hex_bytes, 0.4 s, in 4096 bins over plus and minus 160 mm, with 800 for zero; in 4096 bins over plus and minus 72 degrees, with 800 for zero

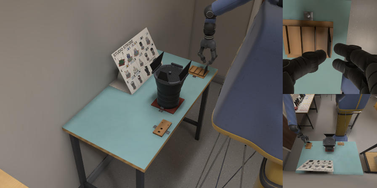R 457 1198 1763, 6 100 -5, 84 -8 -54, 11, tips 0 -18 176, 15 16 178, -15 16 178. Base. Camera 2070, 0 65 76, 100 0 0

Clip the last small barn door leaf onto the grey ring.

8157F49A880A8127F4EDF800800800800800800800800800800800800
